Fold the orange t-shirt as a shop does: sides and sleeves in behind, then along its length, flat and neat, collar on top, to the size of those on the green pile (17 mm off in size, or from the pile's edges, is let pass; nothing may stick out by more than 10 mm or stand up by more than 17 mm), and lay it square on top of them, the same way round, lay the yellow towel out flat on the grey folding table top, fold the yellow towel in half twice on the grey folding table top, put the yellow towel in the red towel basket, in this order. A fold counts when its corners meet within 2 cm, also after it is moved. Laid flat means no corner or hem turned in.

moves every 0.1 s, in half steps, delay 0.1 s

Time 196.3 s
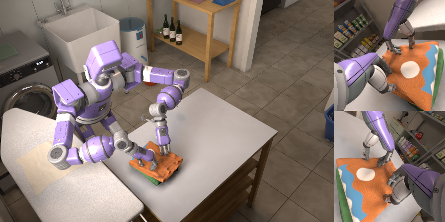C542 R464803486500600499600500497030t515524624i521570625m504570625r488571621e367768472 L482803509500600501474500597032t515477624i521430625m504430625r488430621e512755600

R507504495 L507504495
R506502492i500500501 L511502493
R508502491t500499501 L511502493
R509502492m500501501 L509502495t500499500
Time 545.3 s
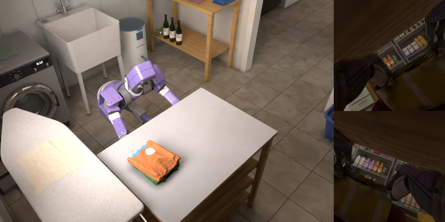C542 R544864528568567472548429448006t516531625i522552626m508552626r487547622e425853568 L571865555546571447452570552001t517464625i521447626m508448627r487453621e517871662

R505482494490500490500 L504482495489500491500
R505484494491500492500 L505484494489500491500
R505486494491500492500 L507486495489500491500
R505486494490500490500 L505488494492500491500
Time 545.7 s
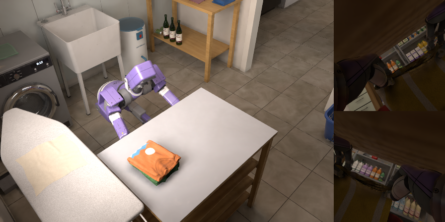C542 R545861527573561467544423454006t516531625i522552626m508552626r487547622e426856569 L572861553550563441457577546001t517463625i521447626m508448627r487453621e516872661

R505486494490500490500 L505488494492500491500
R505488494491500492500 L505486494491500492500
R505492494492500494500 L505492494492500494500
R505500494 L507500495
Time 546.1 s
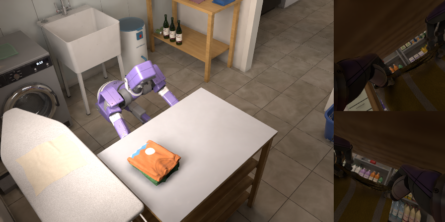C542 R546858525576554464539417459006t516532625i522552626m508552627r487547622e428860572 L574858552554556437462583541001t517463625i521447626m508448627r487453621e514873660

R507502495497500497500 L507504495498500499500
R505502494497500497500 L505502494497500497500
R505502494498500496500 L506502492
R505502494 L505502494497500497500
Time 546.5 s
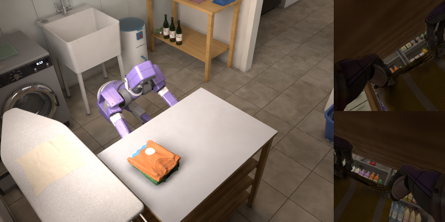C542 R548858524577551463537416461006t516532625i522552626m508553627r487547622e431861574 L575858550555554436463584540001t517463625i521447626m508448627r487453621e513873658

R504500498498500499500m496487493
R501498498 L501500498
Ri496474487m499486492
Rt504540481m504486493
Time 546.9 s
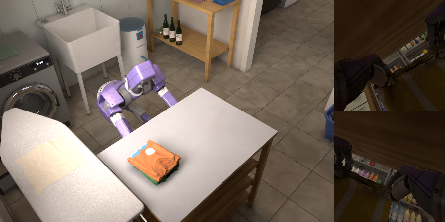C542 R548858523578550462536415461005t515532625i522552626m501552626r487546622e432862576 L576858550556553436464585539001t517463625i521447626m508448627r487453621e512872657

hold
hold
hold
hold
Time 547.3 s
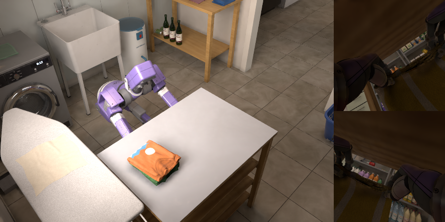C542 R548858523578550462536415461005t517532625i522552626m507552627r487547622e432862576 L576858550556553436464585539001t517463625i521447626m508448627r487453621e512872657

hold
R494502508498500499500 L494502508498500499500
R486502514497500497500e480516496 L486502514498500496500
R485504516495500496500e478520498 L483504517497500495500
R485504516495500496500 L485502516495500496500
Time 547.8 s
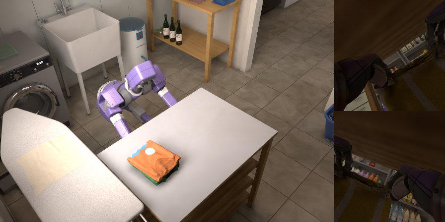C542 R547858525578549461535414462005t517532625i522552626m507552627r487547622e430864575 L574859551556551435465586538001t517463625i521447626m508448627r487453621e511875658

R485504516495500496500 L486504517495500496500
R485502516495500496500 L485504516495500496500e495520519
R486504517497500495500 L485504516495500496500e495518519
R485504516497500495500 L485502516495500496500e490520515
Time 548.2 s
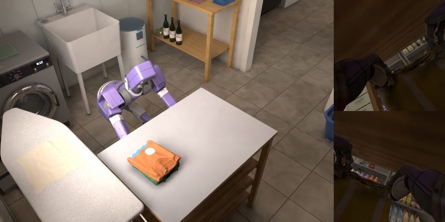C542 R543859529579546460533412465005t517532625i522552626m507552627r487547622e426869576 L571860555558547434468588535001t517463625i521447626m508448627r487453621e509880662

R483504517495500496500 L485504516495500496500e486522514
R485502516495500496500 L486502514e486520511
L491502511500500497500e491512508
R497500503 Le497504503
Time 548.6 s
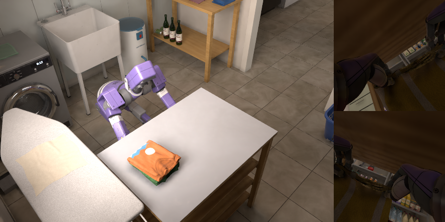C542 R540860532581542459530410467005t517532625i522552626m507552627r487547622e423874577 L568860558559545432470590533001t517463625i521447626m508448627r487453621e507884665

hold
hold
R500500500498500499500
hold
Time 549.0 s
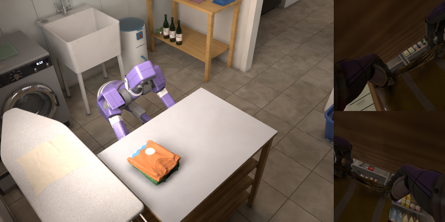C542 R540860532581542459530410467005t517532625i522553626m507552627r487547622e422874578 L568860558559544433470590533001t517463625i521447626m508448627r487453621e506885666

hold
hold
hold
hold
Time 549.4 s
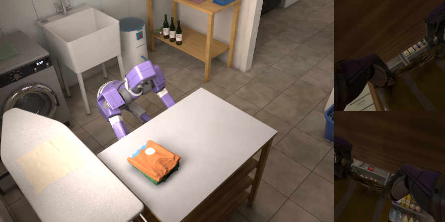C542 R540860532581541458530410468005t517532625i522553626m507552627r487547622e423874578 L568860558559544433470590533001t517463625i521447626m508448627r487453621e506885665

hold
hold
hold
hold
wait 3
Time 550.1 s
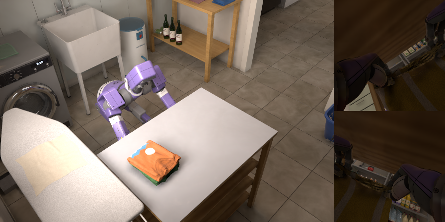C542 R540860532581542458530410468005t517532625i522553626m507552627r487547622e423874578 L568860558559544433470590533001t517463625i521447626m508448627r487453621e506884665

R497508503502500501500 L497508503502500501500
R495518506505500504500 L495518506503500503500
R492522506505500507500 L495522506505500504500
R491520508503500505500 L492522506505500507500
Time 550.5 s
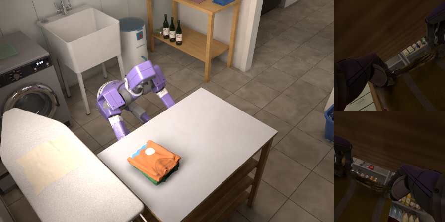C542 R539862533580544459531411466005t517532625i522552626m507552627r487547622e422875578 L567863559558546433469589534001t517463625i521447626m508448627r487453621e506885666

R486516514505500504500 L485518516505500507500
R479514522505498504500 L478514524505500504500
R476510527505498504500 L476510527505500504500
R474510528505500504500 L474510525505500504500
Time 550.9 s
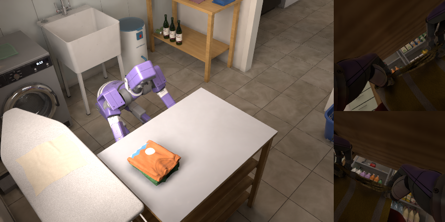C542 R536866537579548461535414463005t517532625i522552626m507552627r487547622e417875576 L563867563557551435465586537001t517463625i521447626m508448627r487453621e506888671

R474512528503500505500e469500490 L476510527505500504500
R476512527503500505500e472498490 L476512527505500504500
R482512519506500505500e479496491 L482512522506500505500
R488514511508500506500 L489514514506500508500
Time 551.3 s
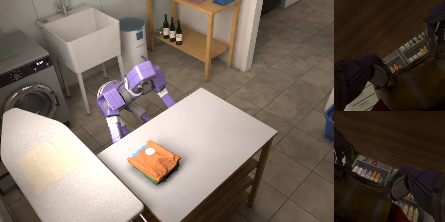C542 R530869543577552463538416460005t517532625i522552626m507552627r487547622e410876574 L558869569555555437463584540001t517463625i521447626m508448627r487453621e506891677

R492512509509500508500t503541481 L491514508509500508500
R492512509508500509500 L492514506509500508500
R495508506 L496508505e509494508
hold
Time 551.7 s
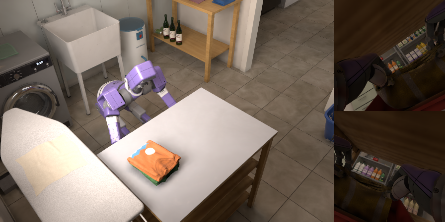C542 R528872545574558466542421455005t517531625i522552626m507552627r487547622e408874573 L556872571552561440458579545001t517463625i521447626m508448627r487453621e507891679

hold
hold
hold
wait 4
R508486491498500496500 L508486491497500497500
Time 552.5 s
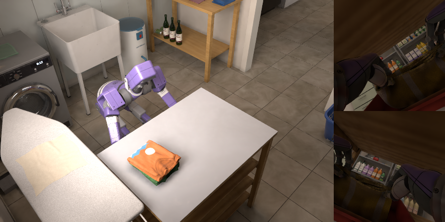C542 R528872545574559466542421455005t517531625i522552626m507552627r487547622e408874573 L556872571552562440458579545001t517463625i521447626m508448627r487453621e508890680

R518472481495500493500 L517472483495500496500
R522466476494500495500 L521466478494500495500
R521468478494500495500 L522468476495500493500
R523478475495500496500 L524478473495500493500
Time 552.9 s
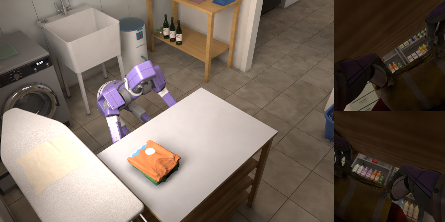C542 R532866541576555464539418458005t517532625i522552626m507552627r487547622e411873572 L559867567553558438461582542001t517463625i521447626m508448627r487453621e509888676

R528490472495500496500 L527490470
R529494467 L528496469497500497500
R528496472498500499500e533488504 L530494470
R528494472498500496500e535488505 L528496472497500497500
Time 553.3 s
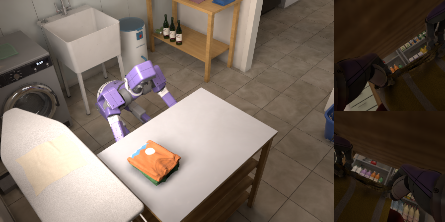C542 R538864534577552463538416460005t517532625i522552626m507552627r487547622e418871573 L566864561555555437463584540001t517463625i521447626m508448627r487453621e510884670

R527496470e535492511 L526496472
R516498480498500499500e524496509 L517500483
R505502494e509502505 L505500494
R500504500e502504504 L501502498
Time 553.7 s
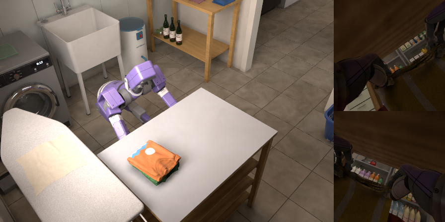C542 R543863529578551462537415461005t517532625i522552626m507552627r487547622e424869575 L570864556556554436464584539001t517463625i521447626m508448627r487453621e510880664

R499504502e499502502 L500504500
R495506506502500501500 L496508505502500501500
R490510510503500503500 L491512511503500503500
R488512511505500504500 L489510514505500504500
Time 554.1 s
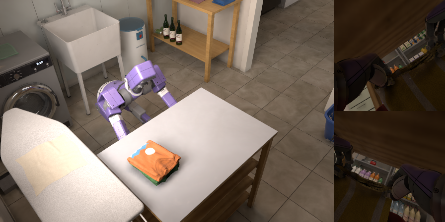C542 R542864530577552463537416460005t517532625i522552626m507552627r487547622e424869575 L570865556555554437463584540001t517463625i521447626m508448627r487453621e510881664

R490512512505500504500 L489510514505500504500
R489510514505500504500 L488510511505500504500
R487512513503500505500 L488514511503500505500
R490514510505500507500 L490516512505500507500
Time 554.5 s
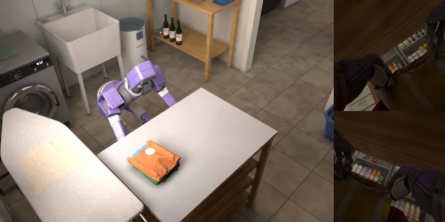C542 R539867533575555465539419457005t517532625i522552626m507552627r487547622e420869574 L567867559554558439461581543001t517463625i521447626m508448627r487453621e510882667

R492518509508500506500 L491518511509500508500
R492518509509500508500 L492520509509500508500
R491518508508500509500 L492518506508500506500
R495512506 L495512503506500505500
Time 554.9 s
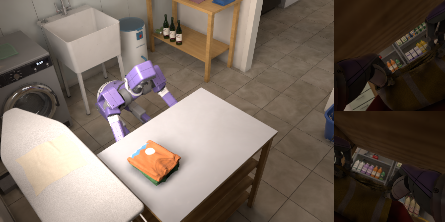C542 R537871535572561468544423453005t516531625i522552626m507552627r487547622e418869572 L565872562550564442456577547001t517463625i521447626m508448627r487453621e511883670

L499504502
hold
hold
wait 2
R504486495 L504486495e511490499
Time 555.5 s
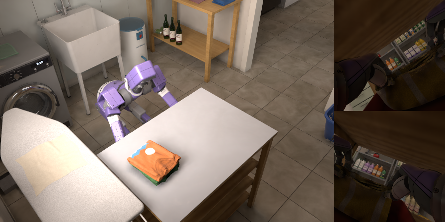C542 R537872536571562468545425452005t516531626i522552626m507552627r487547622e417868571 L564873562549566443455575548001t517463625i521447626m508448627r487453621e511883670

R508474491 L506474492498500499500
R509468489498500499500 L509468492
R508470491 L509470489
R508470491e508476491 L509470489498500499500
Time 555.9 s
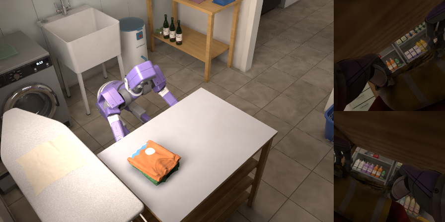C542 R538868534572562468545424452005t516531626i522552626m507552627r487547622e419865570 L566868561550565443455576548001t517463625i521447626m508448627r487453621e514881669

R510472488498500499500e509474492 L509470489
R515480481 L517480483
R523492478 L522494476
R526498475 L526498472
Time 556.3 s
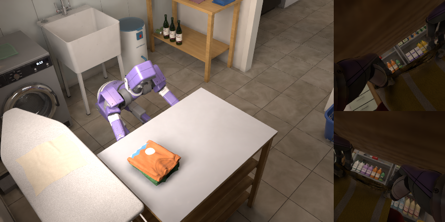C542 R541862531572561468544423453005t517531626i522552626m507552627r487547622e421861569 L568863558550565442456576547001t517463625i521447626m508448627r487453621e515876665

R524498473 L526498472
R524498473 L524498473
R523498475 L525498476
R515498484500500500500 L514498486
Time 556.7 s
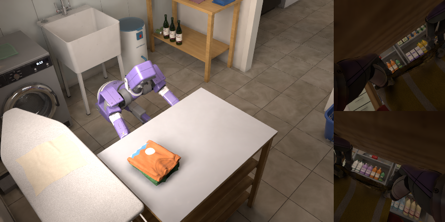C542 R546862525572561468544423453005t516531626i522552626m507552627r487547622e429858571 L574863552550565442456576547001t517463625i521447626m508448627r487453621e515871659

hold
L500500500
hold
hold
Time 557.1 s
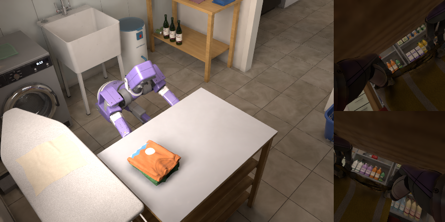C542 R548862523572561468544423453005t516531626i522552626m507552627r487547622e432856572 L576862550550565442456576547001t517463625i521447626m508448627r487453621e515869657

hold
hold
hold
hold
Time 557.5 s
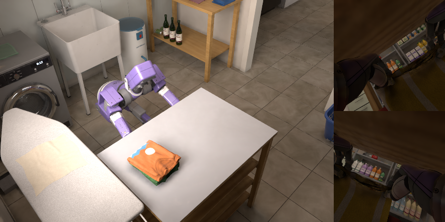C542 R548862523572561468544423453005t517531626i522552626m507552627r487547622e432856572 L576862550550565442456576547001t517463625i521447626m508448627r487453621e515869657

hold
hold
hold
hold
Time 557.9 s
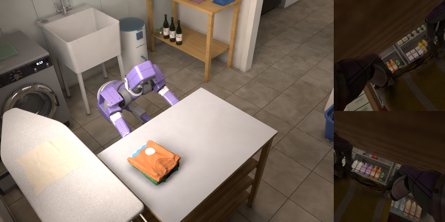C542 R548862523572561468544423453005t517531626i522552626m507552627r487547622e432856572 L576862550550565442456576547001t517463625i521447626m508448627r487453621e515869657

R499508502 L499508502
R496516502 L497516503
R492518509 L492518509
R485514516 L485512516
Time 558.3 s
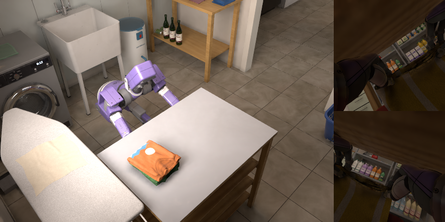C542 R548864524572561468544423453005t517531626i522552626m507552627r487547622e431857573 L575864550550565442456576547001t517463625i521447626m508448627r487453621e515870658

R482510519 L482512519
R482512519 L484510520
R482512519 L484512520
R480512518 L482512519
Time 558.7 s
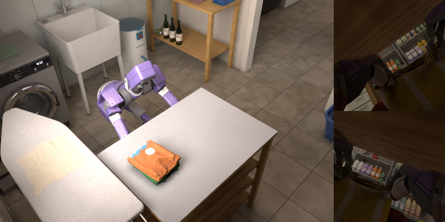C542 R545866528572561468544423453005t517531626i522552626m507552627r487547622e427862572 L572867554550565442456576547001t517463625i521447626m508448627r487453621e514875662

R485512516502500501500e479508494 L485512516e502514520
R489512514e482502493 L489512514502500501500
R489514514503500503500e485504496 L487514513503500503500
R487514513 L487514513503502503500
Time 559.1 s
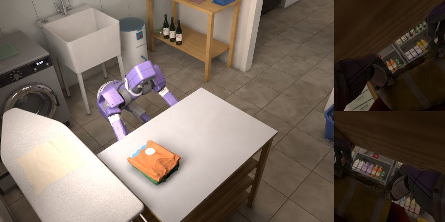C542 R541869531572562468544424452005t517531626i522552626m507552627r487547622e422864571 L569869558550565443456576547001t517463625i521447626m508448627r487453621e514879666

R487514513503498503500 L489514514503500503500
R487512513 L487512513
R494506508 L492508506502500501500
R499502502
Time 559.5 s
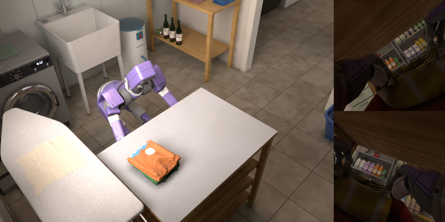C542 R538872534571564470546426451005t516531626i522552626m507552627r487547622e419866571 L566872560549567444454574549001t517463625i521447626m508448627r487453621e513881669

hold
hold
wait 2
R495504506503500503500 L495504506502500501500
R488510511505500504500 L488510511505500504500
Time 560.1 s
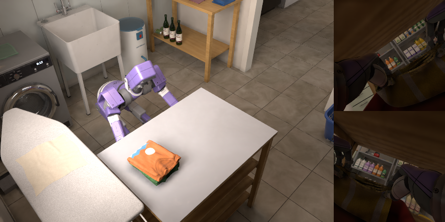C542 R538872534571564470546426451005t516531626i522552626m507552627r487547622e418867571 L566873561548567444454574549001t517463625i521447626m508448627r487453621e513881669

R487512513503502505500 L487512513506500505500
R489514514505500507500 L489512514506500505500
R489512514506500505500 L489510514503500505500
R487510513506500505500 L487512513505500504500
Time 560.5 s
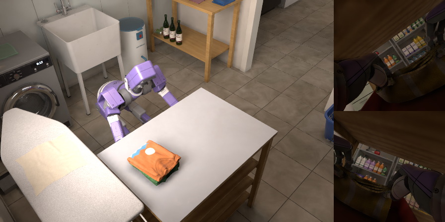C542 R536875537569567472548429449005t516531626i522552626m507552627r487547622e416867570 L563875563546571447452571552001t517464625i521447626m508448627r487453621e513883672

R487512513506500505500 L487512513506500505500
R487512513506500505500 L487512513506500505500
R488512511506500508500 L491512511508500506500
R492512509508500509500 L492512509510500510500
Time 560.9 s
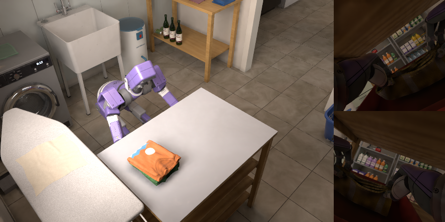C542 R533878540566571475550433445005t516531626i522552626m507552627r487547622e413867569 L560878566544574449449567554001t517464625i521447626m508448627r487453621e513884674

R494512508510500510500 L492512509511500512500
R491512508512500510500e496480489 L492512509512500510500
R491512508512498510500 L494512508511500509500
R492514509511498512500 L491514508510500510500
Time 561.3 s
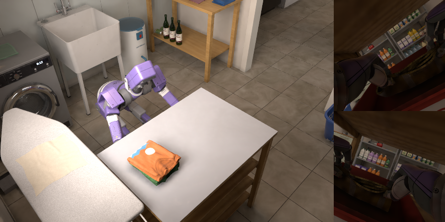C542 R531881542561577480555441441005t516531626i522551626m507551627r487547622e412864568 L558881569538581455445559559001t516464626i521447626m508448627r487453621e514883674

R492516509511500512500 L491514508511500512500
R492512509510500510500 L491512508512500510500
R495506506506500508500i496476488
R499502502503500503500 L499502502
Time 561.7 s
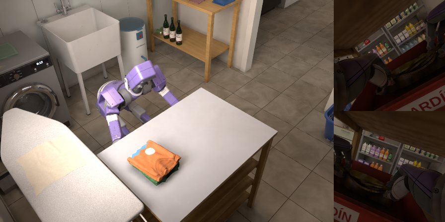C542 R529884544555583486559450437005t516531626i522551626m507551626r487547622e412862566 L556884571532587462441549564001t516464626i521447626m508448627r487453621e515882674

hold
hold
R499504502506500505500 L500504500505500507500
R499508502512500510500 L499508502511500512500
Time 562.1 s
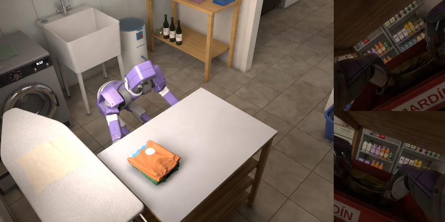C542 R529884545554583487560452436005t516531626i522551626m507551626r487547622e412861566 L556885571531587463440548564001t516464626i521447626m508448627r487453621e515882674

R499508502513500513500 L499508502513500513500
R497508503513500513500 L497510503515500513500
R499510502513500513500 L499510502514500511500
R499510502512500510500 L499510502510500510500
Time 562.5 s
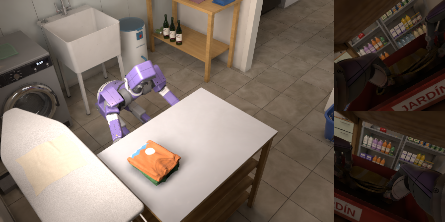C542 R528886545547588495563463432005t516531626i522551626m507551626r487547622e414858565 L555887572523593471437537568001t516464626i521447626m508449627r487453621e516879671

R499510502511500509500 L499510502510500510500
R497508500508500509500e508484496 L499510502511500509500
R499506502505500507500 L500506500506500505500
R500502500
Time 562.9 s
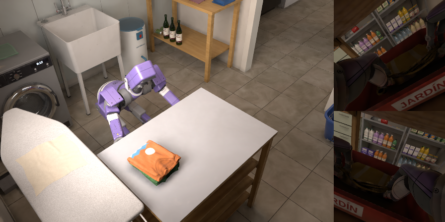C542 R527889546540592502566473430005t516531626i522551626m507551626r487547622e416856565 L555889572516596479434527570001t516464626i521448626m508449626r487453621e516877669

hold
hold
R499504502506500505500 L499506502505500504500
R496510502511500509500 L497512503511500509500e508488494
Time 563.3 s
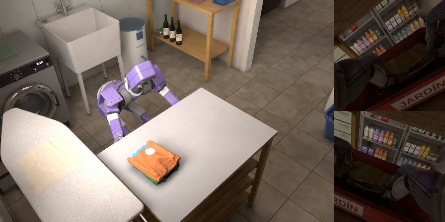C542 R527889546539592503566475429005t515531626i522551626m507551626r487547622e416855565 L555889572515597480434525571001t516464626i521448626m508449626r487453621e516877668

R496512502511498512500 L497514503511500512500
R497512503511498512500 L497514503511500512500
R497508503509500508500 L499512502508500509500
R497508500506500505500 L499514502506500505500
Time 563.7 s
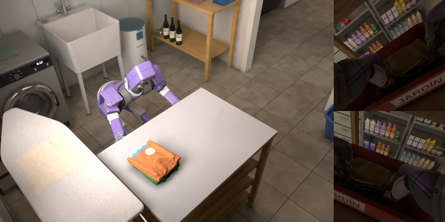C542 R526891547532594511568486428005t515530626i522550626m507551626r487547622e419854565 L554892573507599487433514572001t516464626i521448626m508449626r487453621e518874666

R500512500 L499514502505500504500m497514493
R501512498503500503500 L500516500505500504500
R504510495500500500500 L504516498502500501500
R506508492496500499500 L509514495498500496500
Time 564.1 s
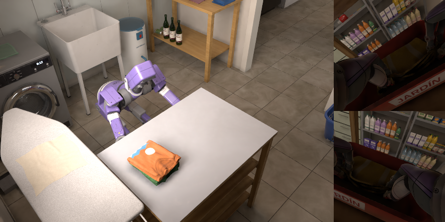C542 R526892547530594514568489428005t515530626i522550626m507551626r487547622e419853565 L553893573505599489433512573000t515464626i521448626m504449626r487453621e517873665

R509508489494500495500 L514512493495500493500
R510508488492500494500 L514512493495498493500
R510508488494500495500 L513512490494498495500
R509508486494502495500 L513512490494500495500
